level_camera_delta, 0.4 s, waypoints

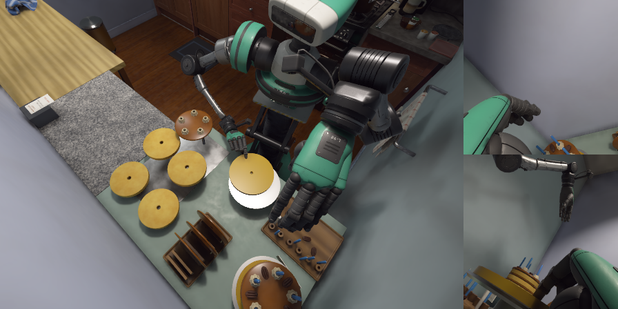R 69 796 446, 28 36 -89, 11 -93 -34, 4, tips 16 31 125, 16 55 124, 7 45 62, -10 43 56, -22 42 51. L 102 359 132, -19 97 -13, 40 20 90, 96, tips 15 12 123, 21 -106 124, 4 -106 125, -13 -107 122, -28 -104 102. Base. Camera 887, 1 87 50, 100 -1 0

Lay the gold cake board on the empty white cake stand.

R500501500501500500504t500498500i500502500m500500500r500500500l501499500 L500500500 B500500500
